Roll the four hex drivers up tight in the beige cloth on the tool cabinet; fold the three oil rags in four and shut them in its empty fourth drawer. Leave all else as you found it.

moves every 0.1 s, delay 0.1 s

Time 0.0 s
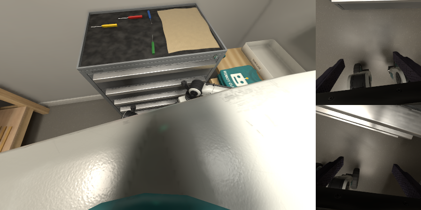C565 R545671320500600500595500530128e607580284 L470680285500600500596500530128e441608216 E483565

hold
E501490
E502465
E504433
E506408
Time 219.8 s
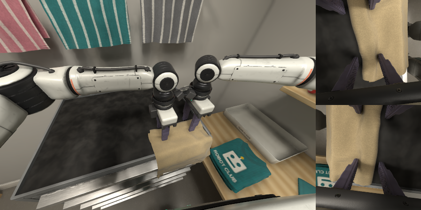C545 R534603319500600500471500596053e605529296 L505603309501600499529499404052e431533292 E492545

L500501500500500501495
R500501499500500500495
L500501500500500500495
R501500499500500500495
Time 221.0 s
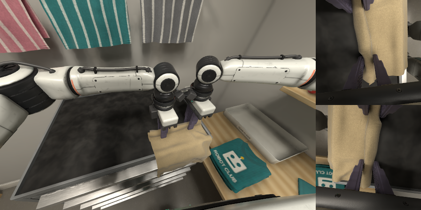C545 R535603318500600500471500596023e606529295 L505603308500600500529500404021e431533292 E492545

R500501500500500500495 L500501500500500500495
hold
R501501500500500500495 L500501500500500500495
hold
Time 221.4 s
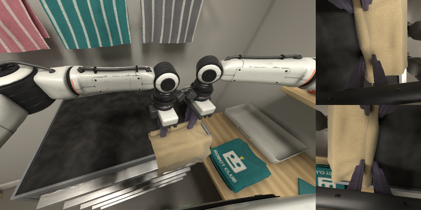C545 R535602318500600500471500596020e606529295 L505603308500600500529500404017e431533292 E492545

R501501500499500500495 L500502500500500500495
hold
hold
R500501500
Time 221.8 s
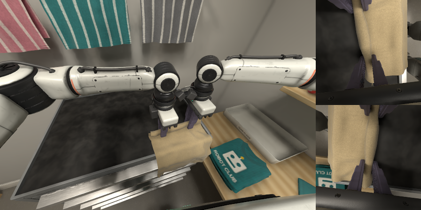C545 R535602318499600500472500596020e606529295 L505603308500600500529500404017e431533292 E492545

hold
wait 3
R500497500 L499498500
R501492500501499499500 L499492500
R501482500 L499483501
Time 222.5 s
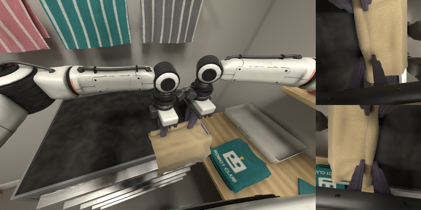C545 R535602318500600500472500596020e606529295 L505602308500600500529500404017e431532292 E492545

R500474500e499486498 L499475503e501484499
R499471502501500500495e499485498 L499471504e501481498
R499471503502500500500e499487498 L499471505501500501500
R498471504502500501500e498488498 L499471506502500501500
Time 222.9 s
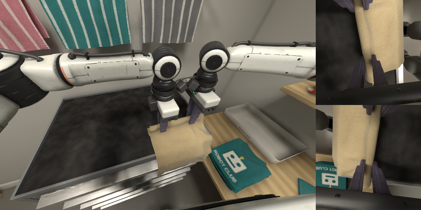C545 R535591319500600502471498596018e606523294 L504591309500600500529500404017e431525291 E492545

R497472506502499501500e497488499 L498472508503500501500
R497473508502499501505 L497473509
R497474509 L497474510502500501500
R496475511502500500500 L497475512503500501500
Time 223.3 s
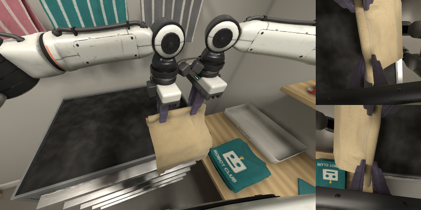C545 R534579322499600505471495596017e605518294 L503579313499600503529503404017e432519290 E492545

R496476513504500501500 L496476514504500501500
R495477516504499501500 L495477517504499501500
R494478519504499501500 L494478520504499501500
R493479522504500501500 L493479522504500501500
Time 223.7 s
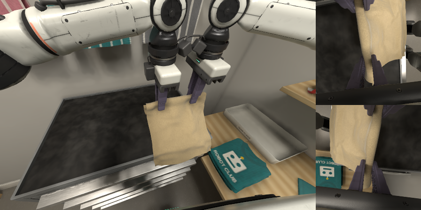C545 R531568328498600510471490595017e601514295 L501568319497600508529509405017e433514289 E492545

R493481523504500501500e490490502 L493481523504500501500
R493483523504500501500 L493483523505500502500
R493486523504500501500 L494486523505500502500
R493487524504500501500 L493488525504499501500
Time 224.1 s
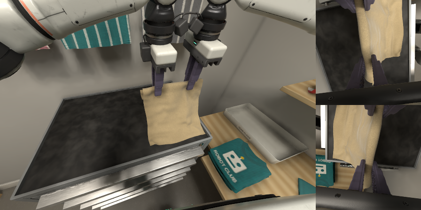C545 R528560338496599515471485594017e596511297 L498560329495599514528515405017e436510288 E492545

R492489526505500502500 L492489526504499501500e506493498
R492491527505500502500 L492491527505500501500e506493498
R493492526504500501500 L493492527505500501500
R494494520503500501500 L494495521503500501500
